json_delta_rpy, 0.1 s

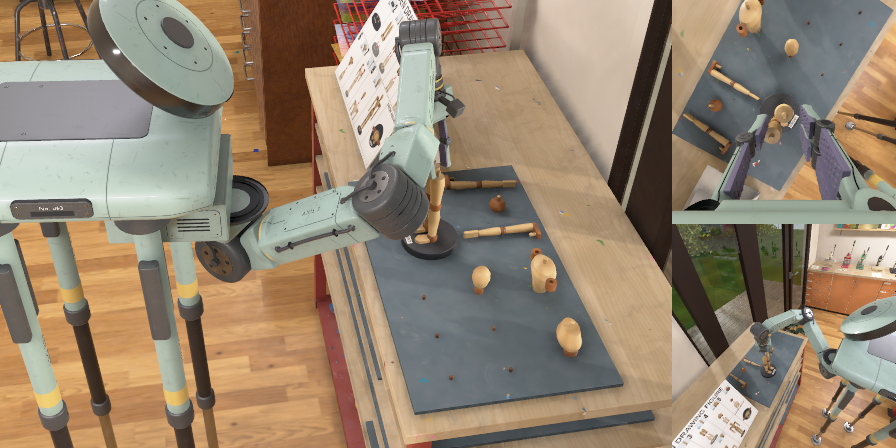R 606 145 219, 15 -23 -96, -79 -61 2, 40. Base. Camera 348 -1246 1293, 4 75 -66, 100 -5 1

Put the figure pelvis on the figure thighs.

{"arm": {"position": {"x": 5.1, "y": -8.8, "z": 1.1}, "rotation": {"roll": 0.0, "pitch": -0.6, "yaw": 2.9}, "grip": 0.39}}
